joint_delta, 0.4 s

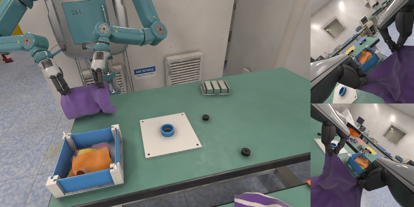R joints 38 42 -64 117 20 -58 56, 437 -104 170, 7 18 -98, 95 30 13, 0, tips 14 43 124, 23 49 125, 3 49 126. L joints 32 21 -61 113 0 -82 64, 432 33 168, 12 -10 -99, -99 7 -13, 0, tips 14 -38 125, 22 -47 124, 5 -47 125. Torso joints 436. Base. Camera 1102 175 503, -81 10 -57, 18 98 -8

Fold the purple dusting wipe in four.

R479467497416434570495500t503518493i496487494m501493496 L493494492417456598511500t503479492i497511495m500506497
